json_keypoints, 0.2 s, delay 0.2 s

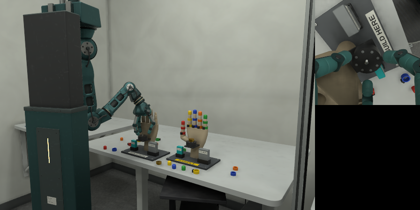R 294 -204 129, 0 0 -100, -23 97 0, 55, tips 0 -36 152, 31 18 152, -31 18 152. Base. Camera -947 -744 459, 93 34 -14, 34 -94 0
{"arm": {"points": [293.8, -203.8, 248.8, 302.5, -240.4, 128.9, 285.6, -167.5, 128.8], "thumb": [0.0, -35.9, 151.9], "index": [30.7, 17.7, 152.4], "middle": [-31.0, 17.9, 152.1]}, "base": [0.0, 0.0, 0.000]}

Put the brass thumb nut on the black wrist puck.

{"arm": {"points": [291.1, -208.5, 297.9, 297.2, -241.5, 177.9, 283.8, -176.2, 177.8], "thumb": [0.0, -31.9, 151.9], "index": [26.6, 15.7, 152.4], "middle": [-27.0, 15.9, 152.1]}}
